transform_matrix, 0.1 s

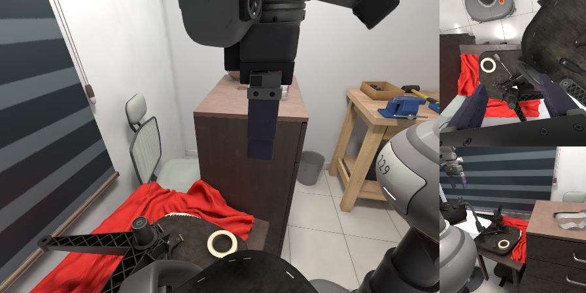R 431 167 1305, 0 0 -100, 0 100 0, 80. Camera 426 416 1434, 21 -82 -53, -97 -22 -4
matrix: -1.000 -0.001 0.000 0.431 -0.001 1.000 0.000 0.167 0.000 0.000 -1.000 1.305; gripper: 0.080

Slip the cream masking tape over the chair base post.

matrix: -1.000 0.017 0.000 0.442 0.017 1.000 0.000 0.123 0.000 0.000 -1.000 1.280; gripper: 0.046
